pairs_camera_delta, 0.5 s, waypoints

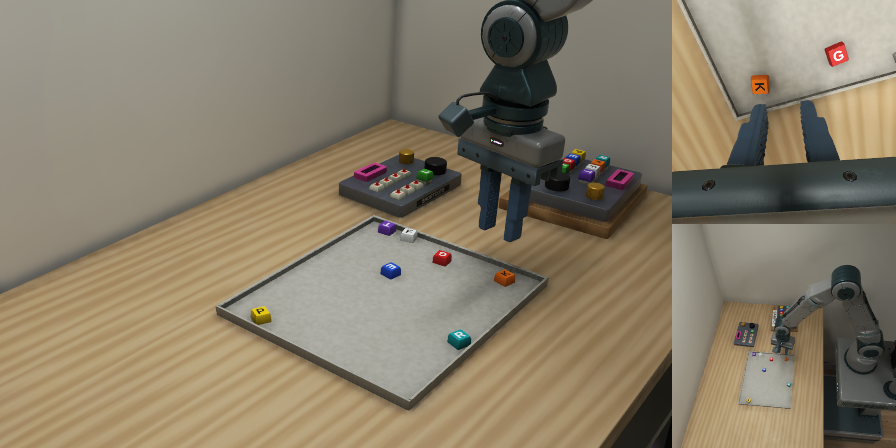R 190 0 961, -2 89 45, -64 -36 68, 27. Base. Camera 1318, 2 -89 -45

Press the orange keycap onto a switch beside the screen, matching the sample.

position x=+8 y=+25 z=-17 rotation rx=-0.2 ry=+0.5 rz=-0.1 | base forward=+0 left=+0 turn_left=+0.0
